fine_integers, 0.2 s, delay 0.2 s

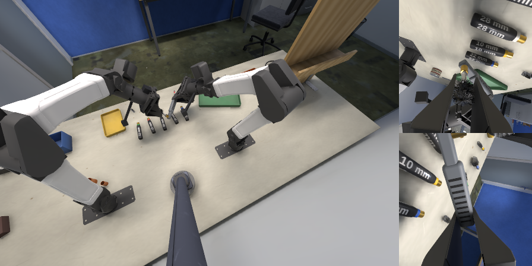R 369 -118 103, 64 55 -53, 21 53 82, 21. L 310 -19 119, -15 -67 -72, 98 -3 -18, 27. Camera -102 -28 626, 42 -20 -88, -43 -90 0
36857,-11810,10269,6890,22626,11137,2110,30966,-1910,11853,18074,18751,-8957,2727

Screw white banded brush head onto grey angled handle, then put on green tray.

36880,-11770,10340,6857,22603,11174,1615,31725,-2181,11967,23365,9643,-7154,2542
